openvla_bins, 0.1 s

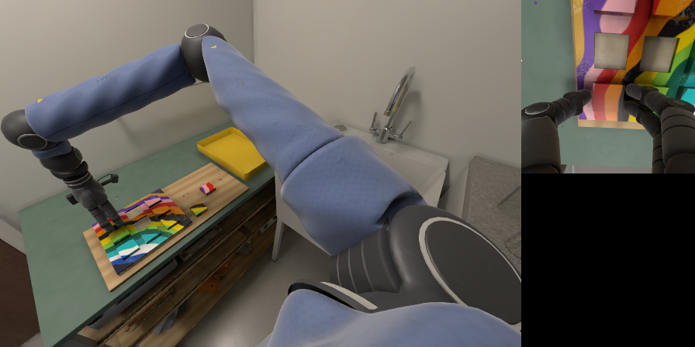R -524 161 679, 0 77 64, 74 44 -52, 52, tips 0 -38 177, 15 37 178, -15 37 178. Head -42 40. Camera 617, 0 -76 -65

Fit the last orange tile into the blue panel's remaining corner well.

128 126 127 128 128 128 90 128 127 128 128 129 128 128 129 128 128 128
